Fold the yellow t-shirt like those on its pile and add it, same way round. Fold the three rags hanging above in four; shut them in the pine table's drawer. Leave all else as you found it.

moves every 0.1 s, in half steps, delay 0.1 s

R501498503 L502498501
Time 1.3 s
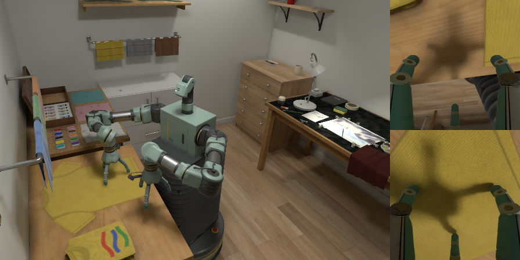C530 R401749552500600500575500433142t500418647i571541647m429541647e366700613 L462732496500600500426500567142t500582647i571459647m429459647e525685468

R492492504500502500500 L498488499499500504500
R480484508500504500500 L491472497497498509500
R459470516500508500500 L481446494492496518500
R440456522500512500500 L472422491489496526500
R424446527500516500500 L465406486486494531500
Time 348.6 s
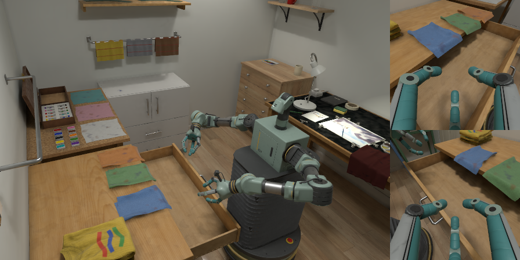C530 R501737590480553418422542547036t500474646i523513646m477513646e531742695 L523736504422555531506458591059t500538646i533481646m468481646e634690463

R433496429504506501500 L484514486499492502500
R433504429502506501500 L484514486499492502500
R432512431500506500500 L484514486500492500500
R435518434500506500500 L483514488
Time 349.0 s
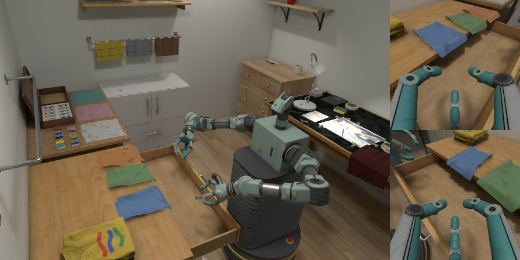C530 R490737578478555419424542550036t500474646i523513646m477513646e524742681 L520739502421554527503458591059t500538646i533481646m468481646e632691463

R443520443499506502500 L486510491500494500500
R454518453 L490508492
R472512470499504502500 L495504496500496500500
R486506485
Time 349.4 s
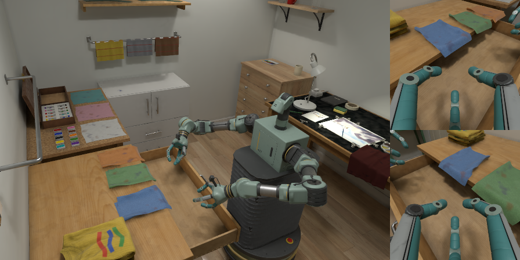C530 R482740570475555420425541551036t500474646i523513646m477513646e521743673 L518741500420554525500458591059t500538646i533481646m468481646e630692464

hold
hold
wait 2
Re497490503
Re495470515
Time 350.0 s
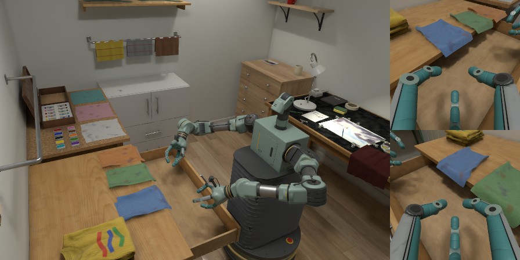C530 R481741569475555420425541552036t500474646i523513646m477513646e521744672 L517741500420555525500458591059t500538646i533481646m468481646e630692464

Re493452527
Re494440532
Re494436530
Re495432528
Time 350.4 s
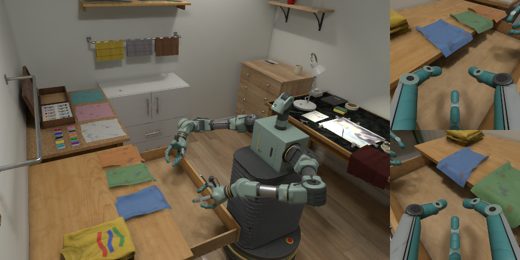C530 R481741569475555420425541552036t500474646i523513646m477513646e520735677 L517741500420555525500458591059t500538646i533481646m468481646e630692464

Re496432524
Re496434518
Re498438514
Re499436515
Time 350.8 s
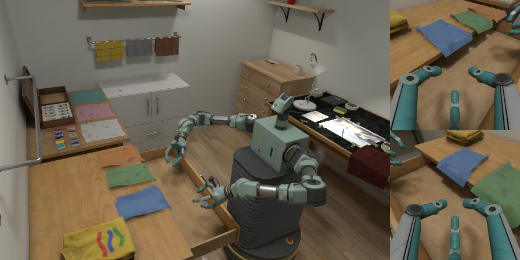C530 R481741569475554420425541552036t500474646i523513646m477513646e520725681 L517741500420555525500458591059t500538646i533481646m468481646e630692464

Re499434510
Re500434506 Le496502501
Re501436503
Re502438501
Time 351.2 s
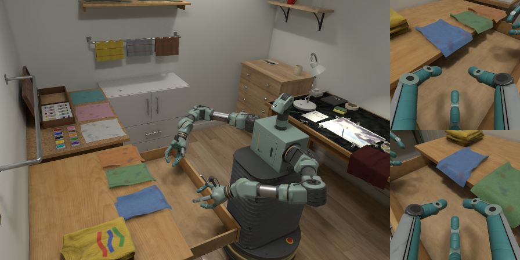C530 R481741569475554420425541552036t500474646i523513646m477513646e520714683 L517741500420555525500458591059t500538646i533481646m468481646e630692464

Re503438499
Re503434492
Re503436491
Re504434487
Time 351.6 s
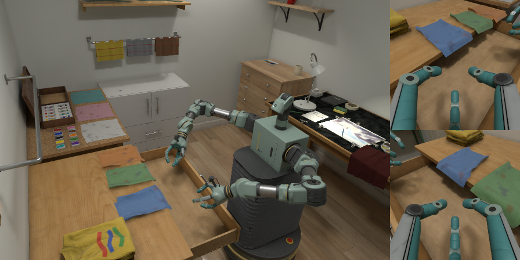C530 R481741569475554420425541552036t500474646i523513646m477513646e521704683 L517741500420555525500458591059t500538646i533481646m468481646e630692464

Re505438485
hold
Re501472490
R501498503
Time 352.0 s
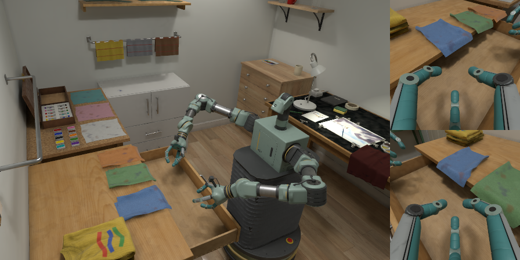C530 R481741569475554420425541552036t500474646i523513646m477513646e522696682 L518741500420555525500458591059t500538646i533481646m468481646e630692464

hold
hold
hold
R503500492t500495500i504503500m496502500 L497500503t500503500i503498500m497498500
R502504482498500499500t500487500i511507500m488507500 L488502504501500503500
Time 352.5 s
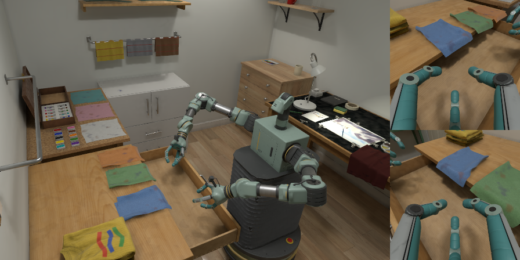C530 R481741569475554420425541552038t500473646i523513646m477513646e522695681 L517741500420555525500458591061t500538646i533481646m467481646e630692464

R500508468496500501500t500486500i512507500m488507500 L479508508501500504500
R497512459494500500500 L470512507502500507500
R495512452493500502500 L466514508
R495514450493500502500i502501500 L463514509502500507500
